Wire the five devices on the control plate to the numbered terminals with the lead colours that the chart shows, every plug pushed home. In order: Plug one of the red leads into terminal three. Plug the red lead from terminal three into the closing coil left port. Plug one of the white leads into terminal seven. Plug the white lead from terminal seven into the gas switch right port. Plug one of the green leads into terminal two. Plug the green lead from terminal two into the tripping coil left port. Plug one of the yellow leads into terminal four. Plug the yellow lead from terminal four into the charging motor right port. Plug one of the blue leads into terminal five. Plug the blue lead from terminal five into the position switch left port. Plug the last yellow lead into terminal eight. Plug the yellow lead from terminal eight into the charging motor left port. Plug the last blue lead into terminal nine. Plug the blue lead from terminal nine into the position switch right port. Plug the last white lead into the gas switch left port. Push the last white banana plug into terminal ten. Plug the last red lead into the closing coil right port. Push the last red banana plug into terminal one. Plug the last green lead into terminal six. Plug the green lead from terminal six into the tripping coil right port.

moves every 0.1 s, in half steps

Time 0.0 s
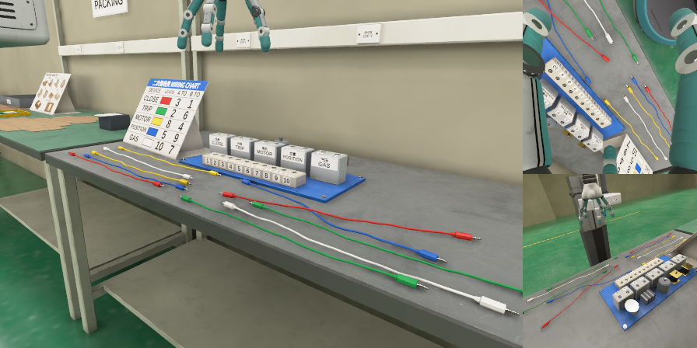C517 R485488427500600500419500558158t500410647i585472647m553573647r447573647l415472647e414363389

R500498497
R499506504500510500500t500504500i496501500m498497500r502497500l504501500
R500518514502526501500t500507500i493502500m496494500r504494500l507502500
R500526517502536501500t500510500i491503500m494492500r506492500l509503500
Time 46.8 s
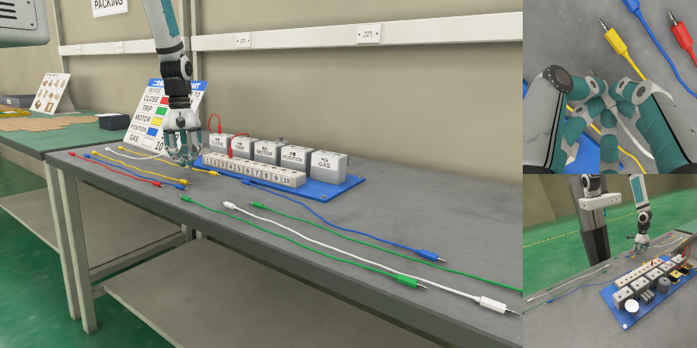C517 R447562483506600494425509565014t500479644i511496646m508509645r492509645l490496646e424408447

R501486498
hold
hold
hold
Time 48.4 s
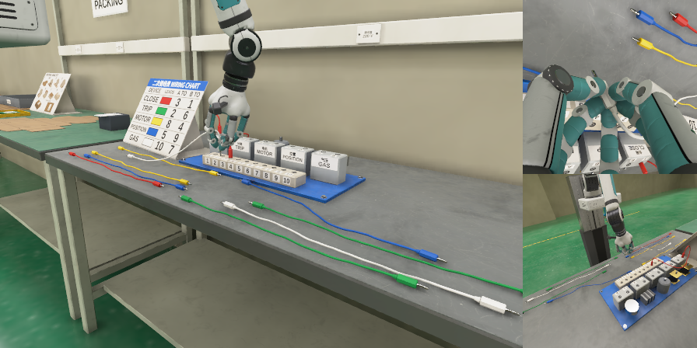C517 R476545467472594521465470589014t500479644i511496646m508509645r492509645l490496646e449401421

R563482498529518511500
R560484509531516508500
R556484521534514504500
R552486530535512503500
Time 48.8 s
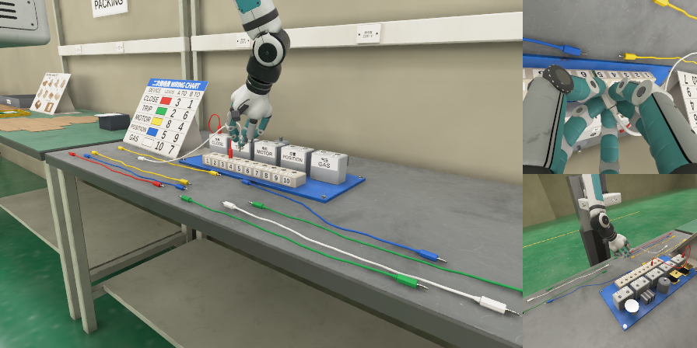C517 R490542470470584545479448583014t500479644i511496646m508509645r492509645l490496646e457405413

R550490536536510501500
R547498541536508498500
R541512542537508497500i467512470m479479477r522479477l533511470
R535528540537510497500
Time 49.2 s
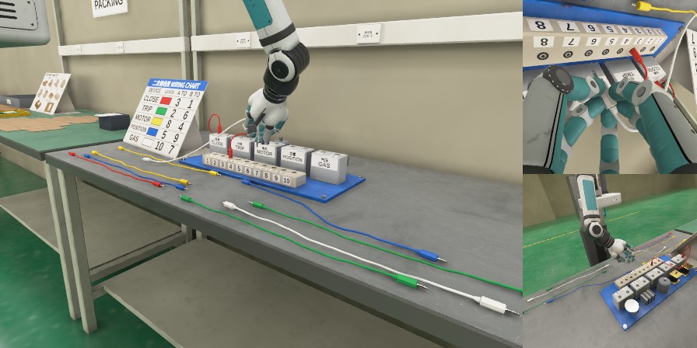C517 R500541479474570567483428568014t500479644i511496646m508509645r493509645l490496646e463415411

R525542530530508497500
R513550519521506498500
R504544508
R500534503502502501500
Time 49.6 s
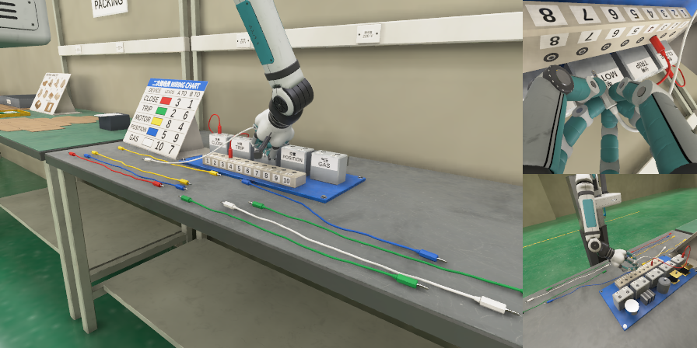C517 R505551484478558578485419556014t500479644i511497646m508509645r493509645l490497646e467429412

R497518500
Rt500515492i466512470m478479478
R498498499
hold
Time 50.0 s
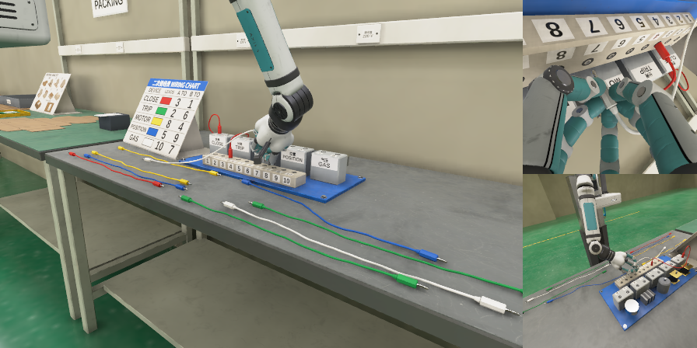C517 R505553484478558578486419557014t500479644i511497646m508510645r493509645l490497646e468431412

hold
hold
Rt500514492i466512469m478479477l534510469
R497498500
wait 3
R497504498
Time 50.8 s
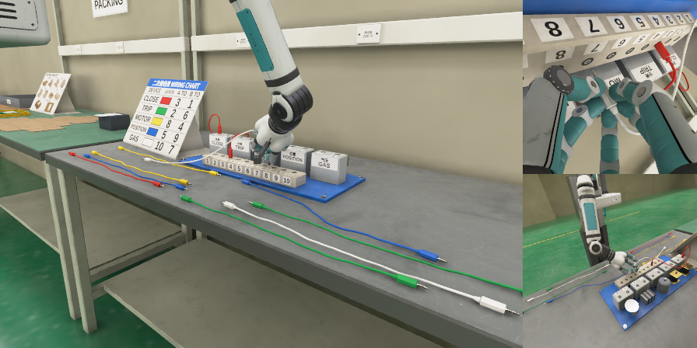C517 R505553485478559578485419557014t500479644i511497646m508510645r493509645l490497646e468431412

R497512498500498497500
R498514499
R498510499r523480477
R498510499
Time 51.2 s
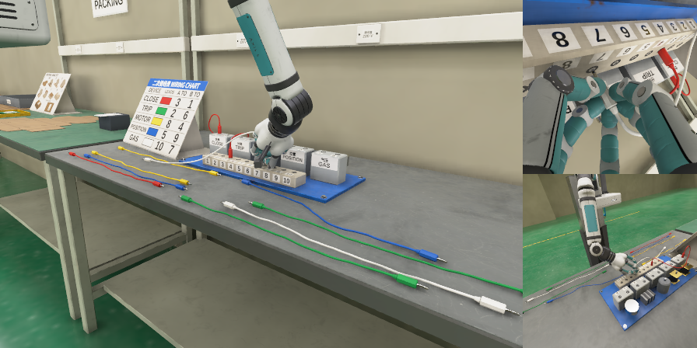C517 R504556485478559578484419557014t500479644i511497646m508510645r493509645l490497646e468433412

R498510499
hold
hold
Rt500513493i466512468m477479476l534510468
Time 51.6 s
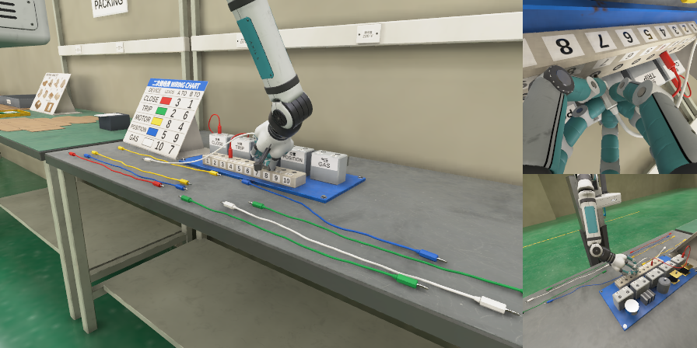C517 R504557484478559578484419557014t500480644i511497646m508510645r493510645l490497646e468435412

hold
R497502500498500499500
R497506500496500499500
R496508499492500497500
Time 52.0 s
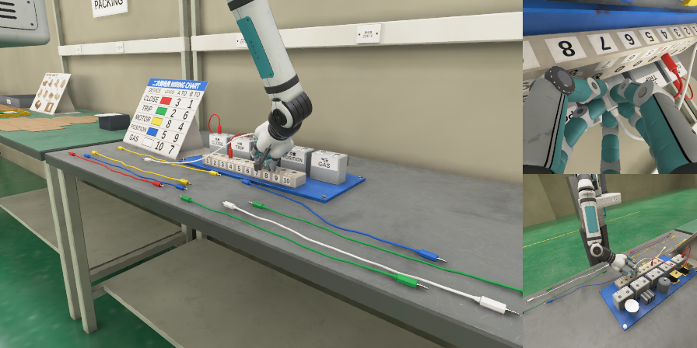C517 R505558484478561576484421559013t500481643i511499645m507510645r494510645l490498645e468434413

R496504499480500493500
R496500502467500491500
R496498502463500490500
R496498502461500489500t500508496m478478476l534507470
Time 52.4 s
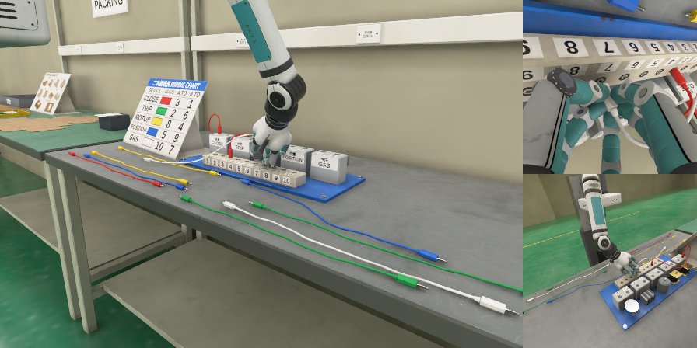C517 R504559484483578560479437575009t500486641i511500645m505511645r495510644l490499645e464428417

R496498502461500489500t500505498r521478477
R497500500465500490500t500504498m480477476r520479478l534507470
R497508498483500496500r519481481
R496514495502500501500t500513491i466505474m484475476r516475477l531508475
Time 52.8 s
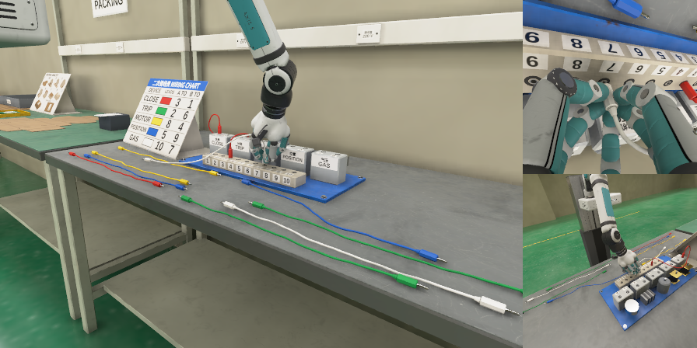C517 R505559485487588546476453585007t500485642i511502645m504509644r495508644l491498644e460423422

R495520494508500503500
R493526495506500502500
R493524495t500511493
hold
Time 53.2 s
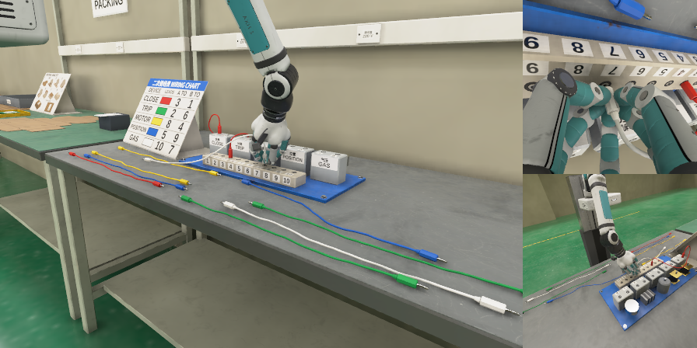C517 R505560485487586549477449583006t500488639i511503645m504510644r494507644l491498644e461425421

Rt500510495
hold
R492516497t500508496i468503476m486476479r516478479l529508477
R494500498505500503500t500505498i472502481m489479484r514481484l526507482
R494484498508498503500t500502500i475501485m490481487r512484487l522506486
R496482499t500501500i478501486m492484489r511486489l520506487
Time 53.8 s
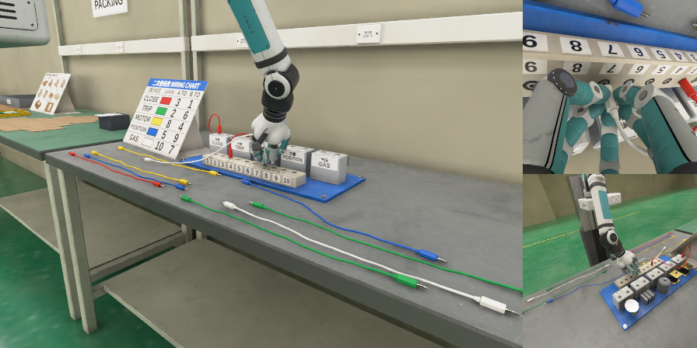C517 R504559485486585551477447582007t500485641i511502647m504509645r494507644l490497646e461424421

R497484498503500502500t500501500i480501488m493487491r509489491l518506489
Rt500500501i483501490m495490493r507493494l515506491
Rt500500501i485501492m496493496r506495496l512506493
Rt500499501i487501493m497495497r505497497l511506494
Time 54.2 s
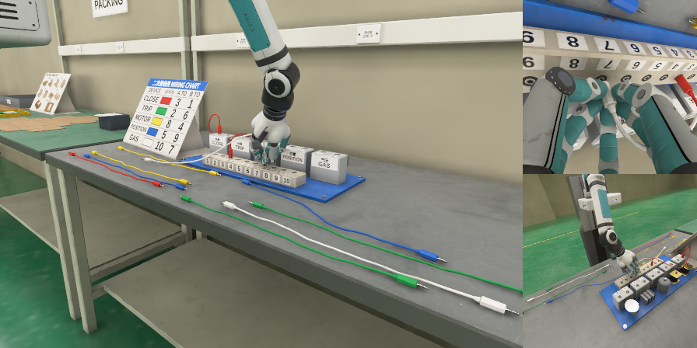C517 R504558485486585551477447581008t500482643i512499648m505508645r493506644l490495647e461423420

Rt500498501i489501494m498496498r504498498l509505495
Rt500498501i490500495m499497499r503499499l508505496
Rt500500501i489501494m498496497r504498498l510505494
Rt500508496i478505486m492487490r511489490l520509486
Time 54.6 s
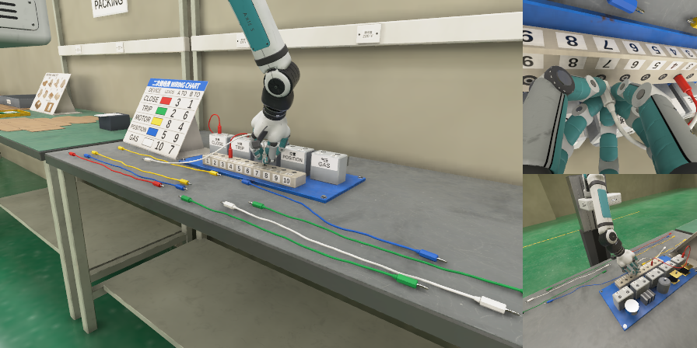C517 R504558485485585551477447581011t500480645i512498648m505509645r493507645l489495648e461423420

R500496497t500517490i468508475m485478480r517480480l531512475
Rt500520487i463510469m483475475r520476475l535514469
Rr519477476
R498496496t500518489
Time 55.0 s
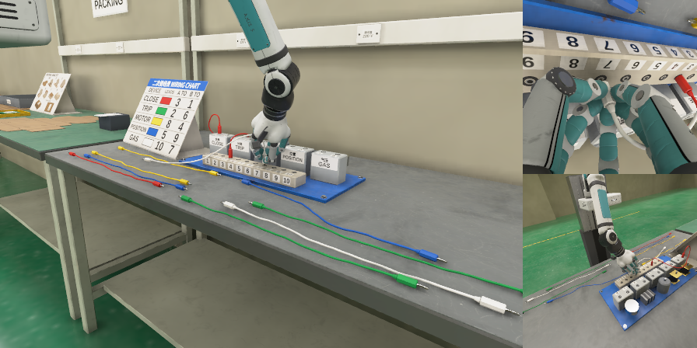C517 R504558485486585551477447581006t500483643i510500647m504507644r494505644l490495647e461423420

hold
R497498498
hold
R498500496
R498502496
R497508498
R495514497
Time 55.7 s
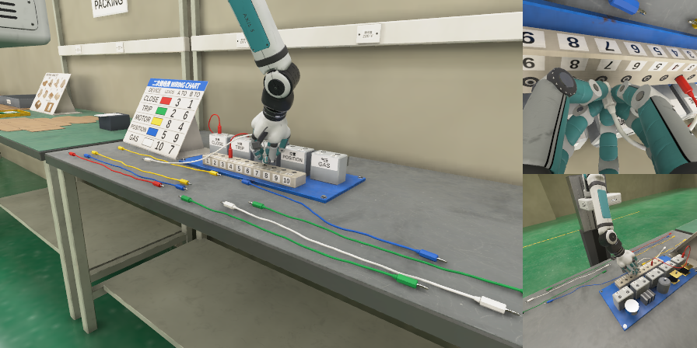C517 R504558485486584552477446581006t500483643i510500647m504508644r494505644l490496647e461424420

R495520497
R495526497
R493526495
hold
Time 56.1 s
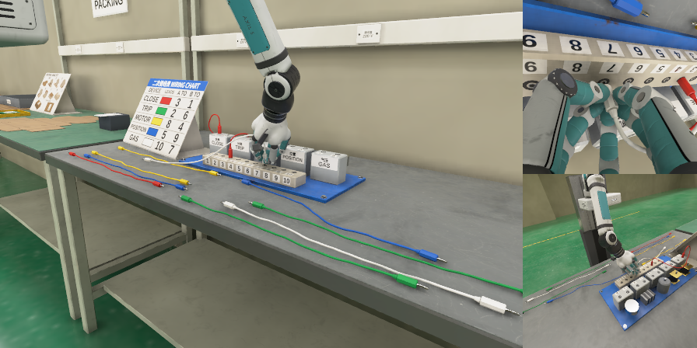C517 R505559485486584552477446581006t500486641i510502647m503509644r494506644l491497647e462425420

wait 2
R493516500
R493514500
R492516501
R492518501
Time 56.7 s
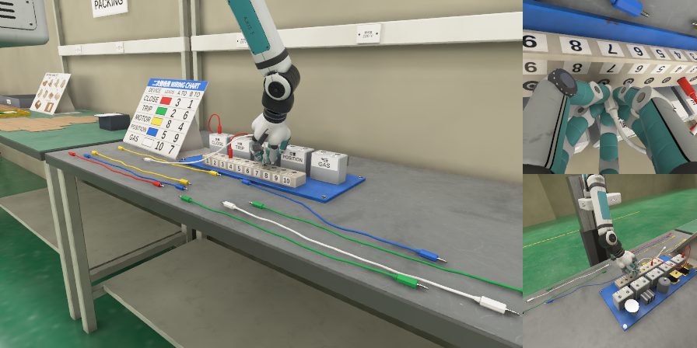C517 R505559485486584552477446581006t500486641i510503647m503509644r494506644l491497647e462425421

R492522501
R492526501
R492526501
Rt500513493l534511471
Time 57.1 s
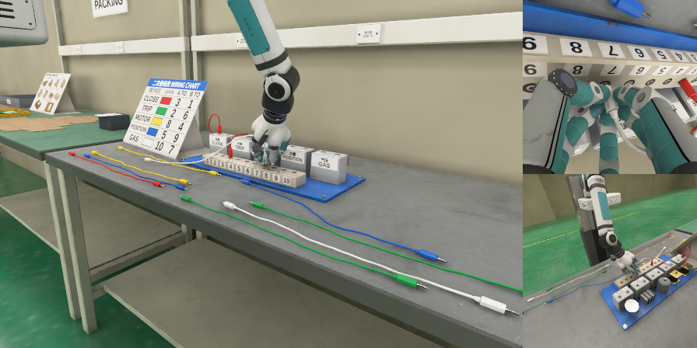C517 R505560485486584552477446581006t500486641i510503647m503509644r494506644l490497647e462426421

hold
hold
hold
R494506501t500510494i472505479m488479482r515481482l527509479
R497500500t500504498i490502494m495492495r506493495l510503494
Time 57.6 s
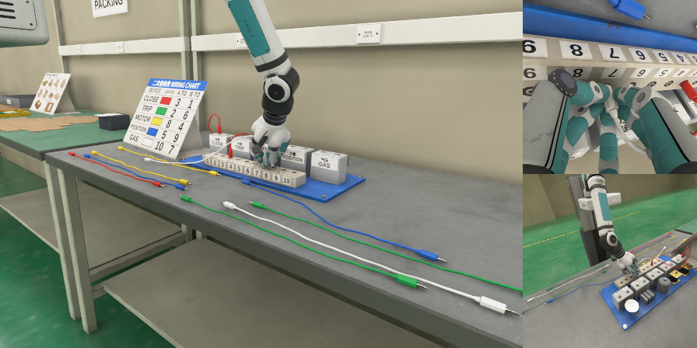C517 R505561485486585551477447582006t500486641i510502647m503509645r493506644l490497647e462426421

R498498499t500500499i500501500m500501500r500501500l500501500
Rt500499500i500500499l500501500
R498498499i500500499m500500499r500500499l500500499
R500494497t500499500r501500499
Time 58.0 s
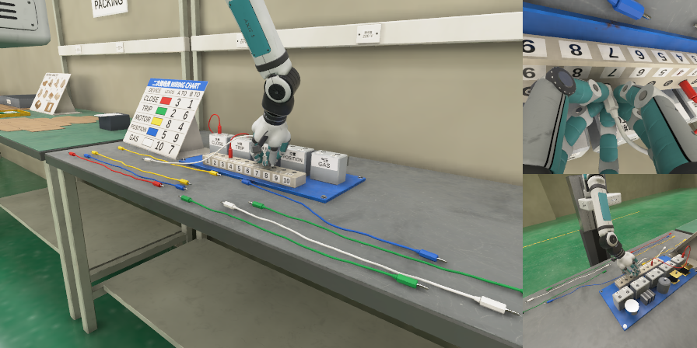C517 R504561485485585551477447581011t500484641i513502648m504512646r492508645l488496648e462426421

R499488494t500498500i500500499m500500499r500500499l500500499
R500480490
R502466484t500494502i503498499m503503500r498504500l496499499
R504456481500502500500t500488503i508494499m510509500r494511500l490497498
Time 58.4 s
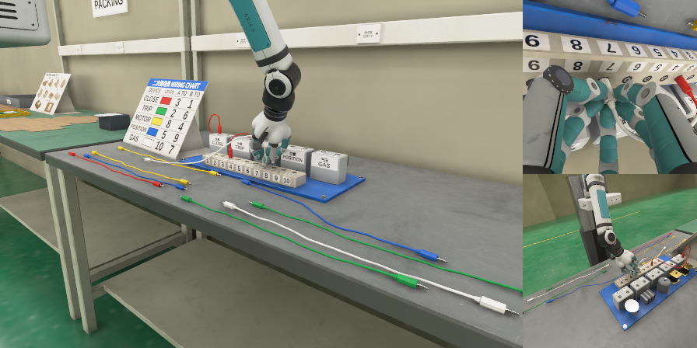C517 R505557483485584552477446581015t500481642i514501647m505513645r490510645l486495647e461422419

R498452482497512508500t500488504i511492500m511509501r493513501l487496499
R490452486491524516500t500492503i510493500m510509500r495509501l490497500
R477454494489528519500i506495500m506505501
R463460503488528521500m501501501
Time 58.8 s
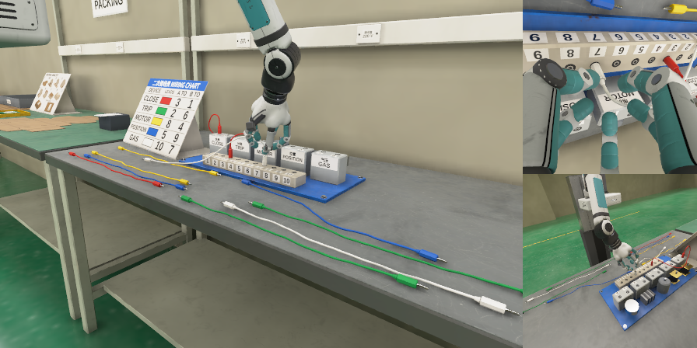C517 R503547480485586550494449586041t500470646i525493646m517523646r484521646l475491646e459412417

R453468511485528521500t500501501r500501501
R450474516485528521500
R447478519485526521500t500502500m499499500
R446482520483526520500t500502500
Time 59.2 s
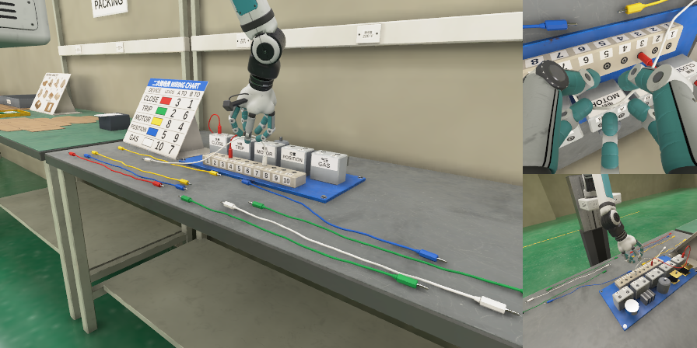C517 R493541484481588544520460589040t500471647i526492646m516522647r484522647l474491646e453405420

R444486524482528519500t500502500
R443488525483528517500
R441490527483528517500
R440492526481530516500
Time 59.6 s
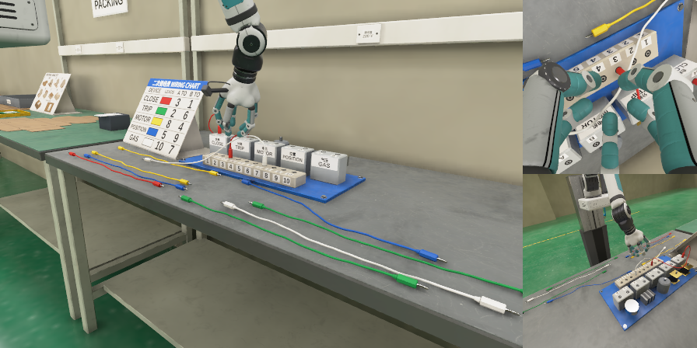C517 R480539489478591536543476587039t500473646i526492646m516522647r484522647l474491646e446402425

R440496526482530514500
R440496529483530513500
R439496530482530512500
R439498530480530510500
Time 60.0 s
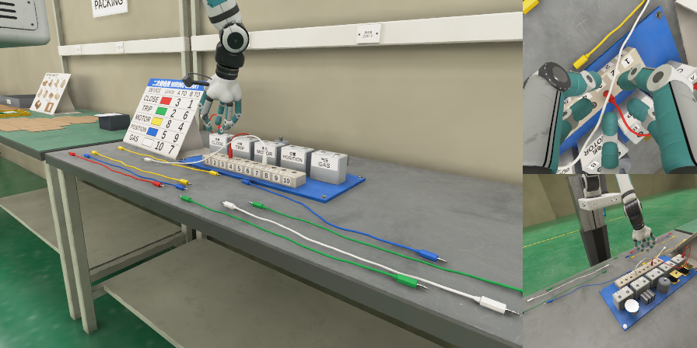C517 R467538495477593528563492577039t500473646i526492646m516522647r484522647l474491646e439400431

R439500530480530510500
R439502530481532509500
R437504529481532506500
R437504529482532504500
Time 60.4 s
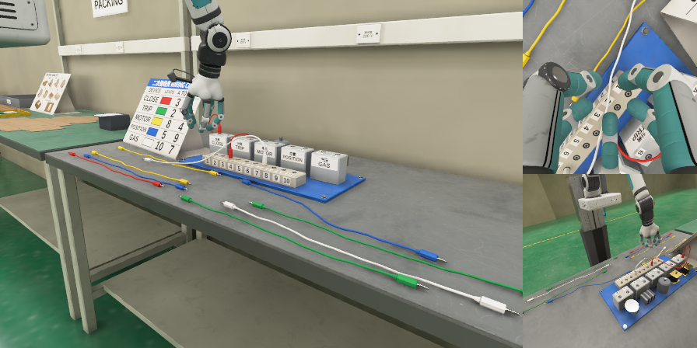C517 R454539502477595520580507560039t500473646i526492646m516522647r484522647l474491646e432400437

R438506532483532503500
R440506533483534503500
R438508532486534502500
R439510530487534501500
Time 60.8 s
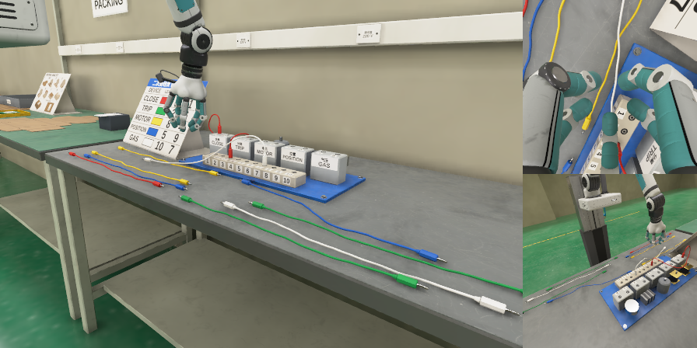C517 R440541509479597513592515537038t500473646i526492646m516522647r484522647l474491646e424402443

R439512530486536500500
R439514530487536498500
R439516530490536497500
R442518530490536497500
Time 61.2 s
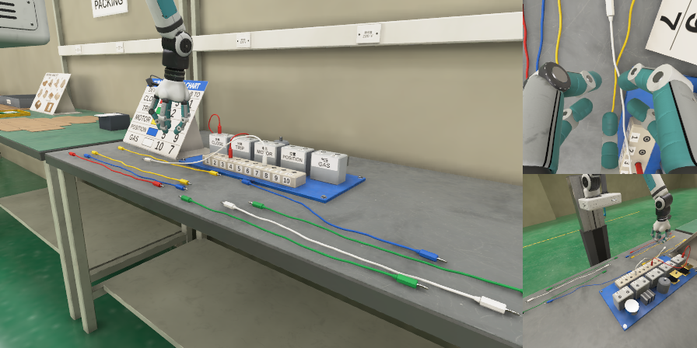C517 R427545516483598509598516510038t500473646i526492646m516522647r484522647l474491646e415405449

R445522529491536496500
R446526528491536496500
R448532524493536495500
R455536522493536495500
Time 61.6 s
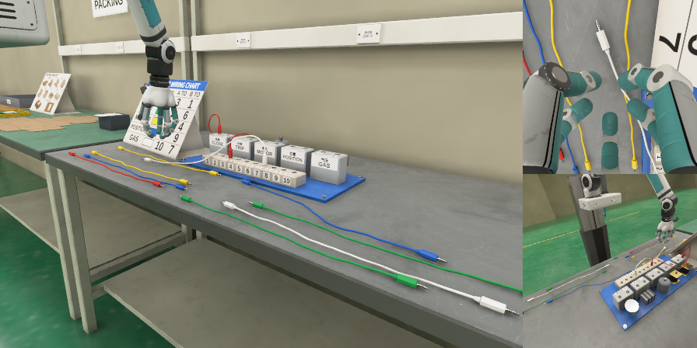C517 R416551523489599505598512483038t500473646i526492646m516522647r484522647l474491646e407411455

R466540517493536495500
R479540509495534497500
R490526503498520499500
R498506499500506500500
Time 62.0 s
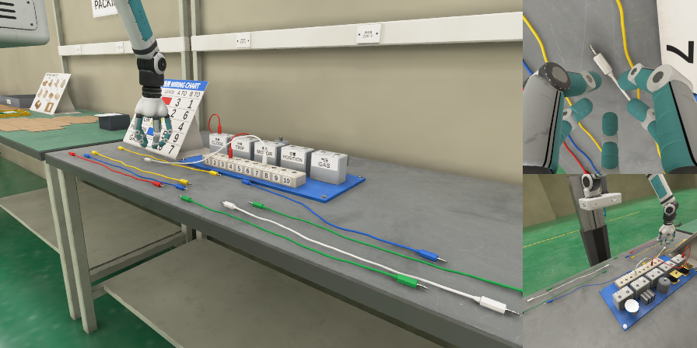C517 R410559526492600503592509461038t500473646i526492646m516522647r484522647l474491646e404419458

R501496498
hold
hold
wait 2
R502498497
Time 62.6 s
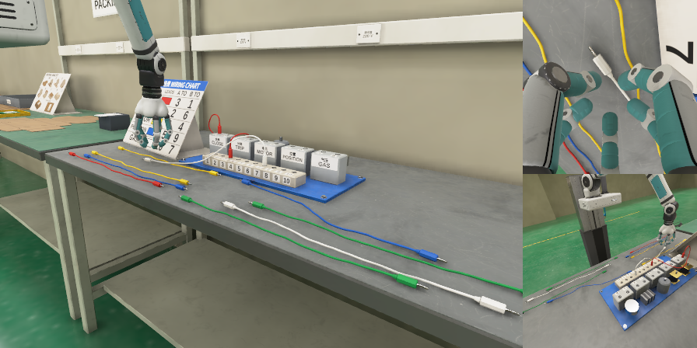C517 R410559526492600503592509461038t500473646i526492646m516522647r484522647l474491646e404419458

hold
hold
hold
R485528504500502500500
R473556510
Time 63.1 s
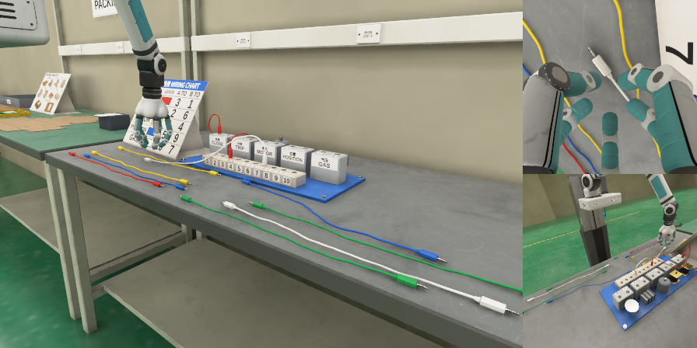C517 R410561526492600504591509460038t500473646i526492646m516522647r484522647l474491646e403421459

R478560507
R493542503501500498500
R501528498
R501516498t500501500i499500500m499498500r501498500l501501500
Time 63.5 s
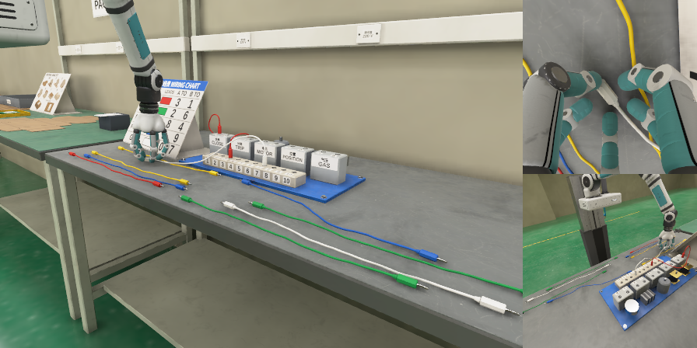C517 R407572528493600503591508460039t500472647i526492646m516522647r484522647l474491646e402430462

R501508496t500501500i496501500m497496500r503495500l504502500
R501508496t500501500m497496500
Ri496501500m497496500r503495500l504501500
R501510496i496501500m497496500r504495499l505501500
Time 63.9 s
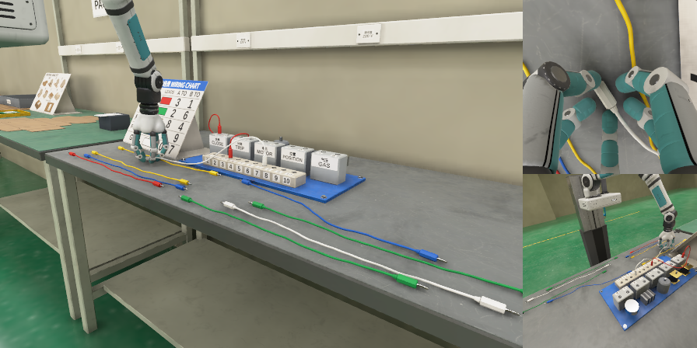C517 R407572528492600504591508460034t500472647i522493646m513518647r486519647l478493646e402431462

Rt500501500i496501500m497496500r504495499l504501500
R501508496t500501500i496502500m497495500r504495499l505502500
R502506494t500499500i496502500m497495500r503496500l505502500
Ri496502500m496495499r503496500l505502500
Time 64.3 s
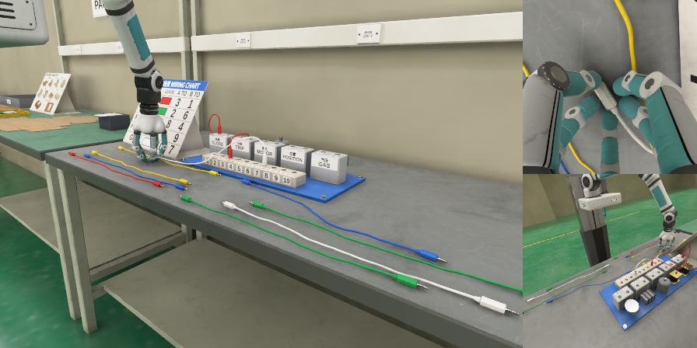C517 R407572528492600504591509460026t500472646i518494647m510514647r490514647l483494647e402431462

R502504494i495501500m496495499r503496500l505502500
Rt500499501i495501500m496495500r500500499l505502500
R499502494i495501500m499500500l501500500
R499500494i495502500
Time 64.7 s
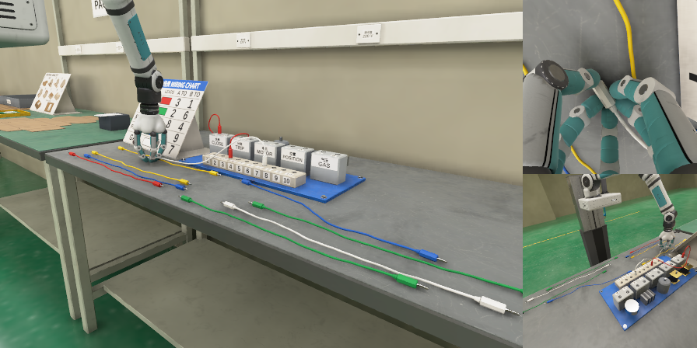C517 R407572528492600504591508460024t500470647i512496647m508511648r490513647l486495648e402430462

R498496496i495502500
R501488496t500502499i498501499m497497498r501499500l504501498
R501474496t500512495i486504490m490485490r509488492l517505490
R501460496t500519491i476507482m484477482r515480485l527508482
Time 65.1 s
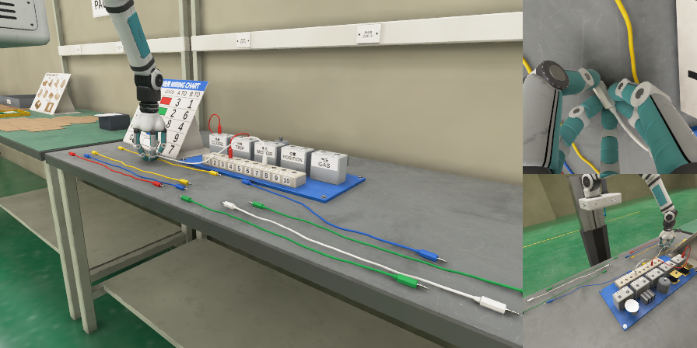C517 R407570528493600503591508460022t500471646i510497647m507511647r491512646l486496647e402428461

R500448497t500519491i476508481m484478481r515480484l527508481
R500446497l527509481
R501464498i476510481m486482484l528509481
R500486497i475510481l528509480
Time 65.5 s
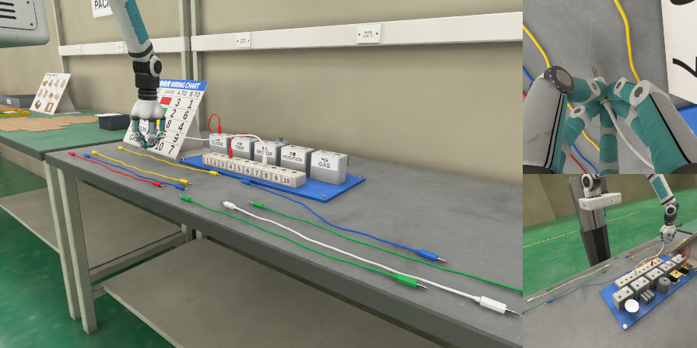C517 R407561528493600504591508460006t500482642i509495646m505505644r494506642l487496647e401420459

Rt500509496i474511480m485481483r513485487l529509479
Rt500509495i474511479m485481482r513485486
Rt500510495i473511478m484480481r514484485l530509477
Rt500511494i472512477m484479480l531509476
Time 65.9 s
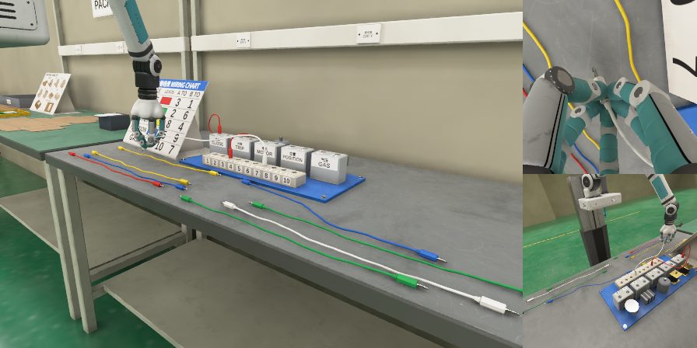C517 R407560528493600503591508460006t500483642i509495646m505505645r494506643l487496647e401420459

Ri471512477m483479480r514483484
Rt500512493i471512476m483478479r515483483l532510475
R506490495502498501500i470512475m482478478r515482482l533510474
R519470491500494503500t500513493i469513474m482477477
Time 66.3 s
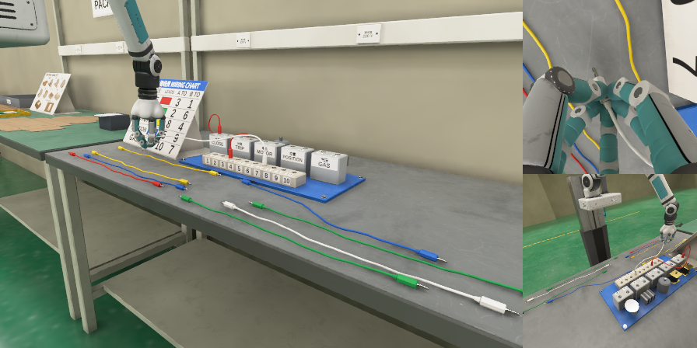C517 R407560527492600504592508461005t500483642i509494647m505505645r494505643l487496647e402420459

R536454484502488504500t500513492i469513473m482477476r516481481l534511473
R557452472504480508500t500514492i468513473l535511472
R577454464505474511500t500514491i467513471m481476474r517480479l536511470
R591460462508470513500
